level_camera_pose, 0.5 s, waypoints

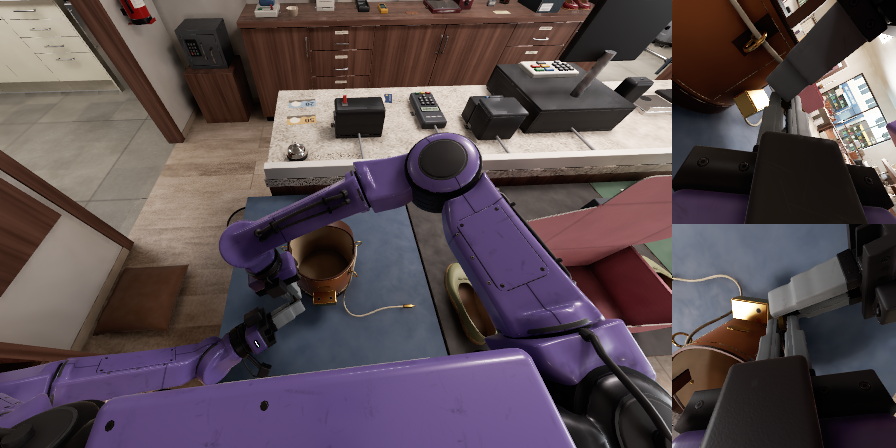R -102 559 176, 28 95 -14, -92 23 -32, 9. L -93 581 153, 84 -2 54, 36 -73 -58, 8. Base. Head -6 56. Camera 1530, 0 83 56, 100 0 0
R474640294528595486408523468009 L477645288584498554536427442008 B500500500 E500500

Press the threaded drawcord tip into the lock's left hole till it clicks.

R474640294528595486408523467000 L477645288584498554536427442023 E500499
